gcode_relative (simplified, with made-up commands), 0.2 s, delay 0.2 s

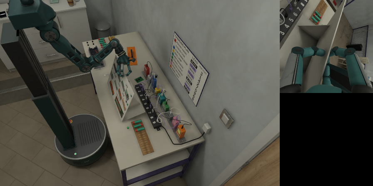R 457 -155 258, -29 -69 -66, -93 4 36, 0, tips 0 -12 135, 5 3 137, -6 3 137. Base. Camera 221 -1145 1298, 22 60 -77, 94 -34 1

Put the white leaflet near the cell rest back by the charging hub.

G91 G1 X12.7 Y-0.1 Z-5.5 A0.1 B2.7 C-0.1 S6.2
